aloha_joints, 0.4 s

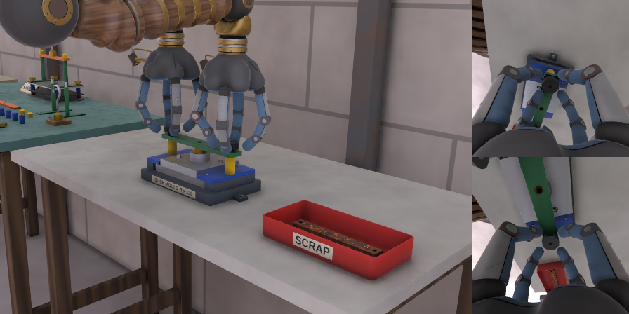R joints 10 6 -15 93 1 -99 63, 579 -204 121, 0 0 -100, 55 -84 0, 50, tips 0 -35 179, 34 1 178, 0 35 179, -35 0 179. L joints 19 21 -61 84 18 -94 -77, 578 -7 121, 0 0 -100, 48 87 0, 50, tips 0 35 179, 35 0 179, 0 -35 179, -35 0 178. Torso joints 646. Camera -178 -999 392, 67 69 -27, 72 -69 2
[0.325, 0.367, -1.071, 1.466, 0.322, -1.641, -1.337, 0.26, 0.000, 0.035, 0.179, 0.035, 0.000, 0.179, 0.000, -0.035, 0.179, -0.035, 0.000, 0.178, 0.167, 0.101, -0.267, 1.624, 0.025, -1.723, 1.093, 0.26, 0.000, -0.035, 0.179, 0.034, 0.001, 0.178, 0.000, 0.035, 0.179, -0.035, 0.000, 0.179, 0.646]

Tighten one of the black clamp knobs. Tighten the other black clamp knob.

[0.220, 0.314, -0.892, 1.464, 0.248, -1.659, -0.654, 0.26, 0.000, 0.035, 0.179, 0.035, 0.000, 0.179, 0.000, -0.035, 0.179, -0.036, 0.000, 0.179, 0.199, 0.101, -0.302, 1.626, 0.027, -1.723, 0.339, 0.25, 0.000, -0.035, 0.179, 0.035, 0.001, 0.178, 0.000, 0.035, 0.179, -0.036, 0.000, 0.179, 0.646]
